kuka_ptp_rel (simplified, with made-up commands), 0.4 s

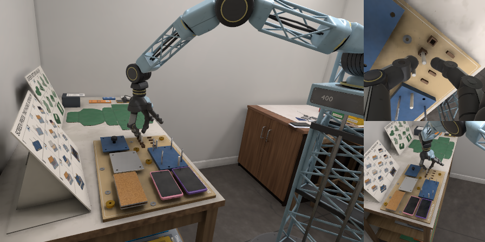R joints 35 72 -29 67 31 50 92, 578 -650 71, -8 -3 -100, -92 -38 8, 21, tips 0 -23 176, 30 123 159, 0 21 179, -30 124 157. Torso joints 714. Camera 1022 241 472, -58 -75 -32, -81 58 9

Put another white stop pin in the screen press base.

PTP_REL {A1 0.10, A2 0.75, A3 0.13, A4 -0.55, A5 0.11, A6 -0.19, A7 0.13}
GRIP(21.3)
